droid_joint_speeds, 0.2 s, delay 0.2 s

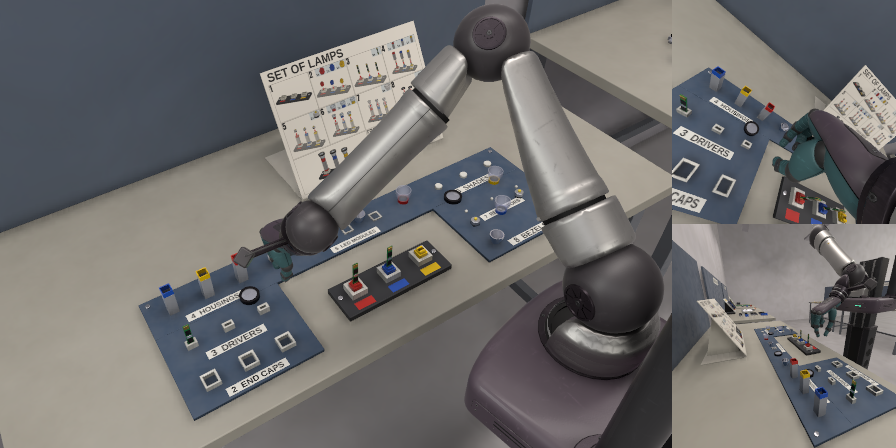R joints 14 55 56 109 -107 59 114, 538 183 133, 3 -1 -100, 98 -22 3, 8, tips 15 30 124, 15 63 125, 7 44 74, -10 40 66, -21 39 59. Torso joints 806. Camera -89 574 962, 55 -46 -70, -67 -75 -3

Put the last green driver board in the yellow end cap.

[-0.55, 0.38, -0.05, -0.77, 0.09, 0.12, -0.28, 0.91, 0.000, 0.000, 0.000, 0.000, 0.000, 0.000, 0.000, 0.000, 0.000, 0.000, 0.000, 0.000, 0.000, 0.000, 0.000, 0.002]
